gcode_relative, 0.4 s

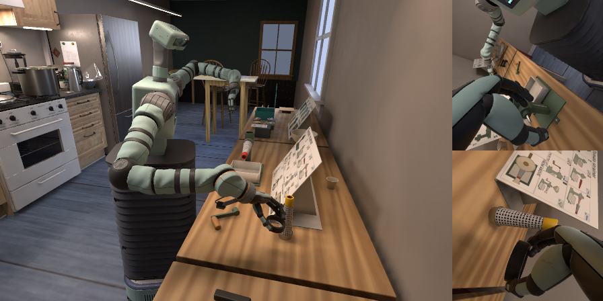R 411 -593 124, 47 -53 -71, 75 66 0, 51, tips 13 9 104, 20 75 105, 5 70 105. L 404 237 271, 22 -9 -97, 39 92 0, 45, tips 13 -10 104, 20 -68 106, 6 -68 105. Base. Camera 186 -1186 598, 11 92 -37, 99 -12 2

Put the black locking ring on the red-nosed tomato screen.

T1 G91 G1 X-23.9 Y36.8 Z46.6 A2.2 B0.3 C-7.5 S35.9
T1 M100 (thumb) -0.5 -3.9 0.2
T1 M100 (index) -0.1 1.0 0.0
T1 M100 (middle) 0.3 2.1 0.6
T2 G91 G1 X-0.4 Y0.2 Z0.1 A0.0 B0.0 C0.0 S45.1
